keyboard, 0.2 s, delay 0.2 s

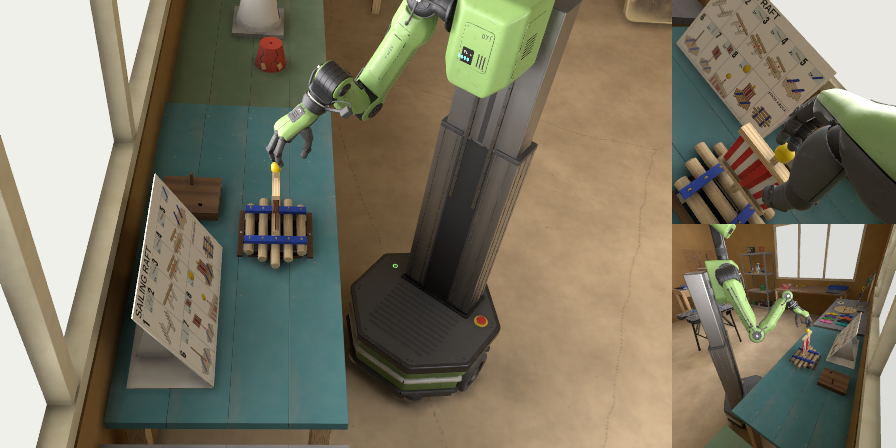R -7 1202 1365, 1 100 0, -90 1 -43, 49, tips 16 15 124, 24 79 126, 6 80 126, -10 40 66. Base. Camera 1482, 6 72 69, 100 -8 0

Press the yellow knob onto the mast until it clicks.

> d5 r27 s6 k2 q1 j2 x1
